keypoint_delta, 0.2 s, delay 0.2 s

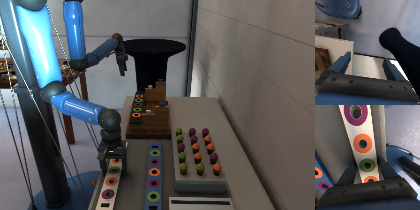R -157 613 685, 0 100 0, -100 0 1, 69. L -227 490 1535, 15 99 0, 2 -1 100, 94. Base. Camera 638, 1 44 90, 100 -1 0

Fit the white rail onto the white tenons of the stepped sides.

R500500500460501500540501499 L500500500 B500500500
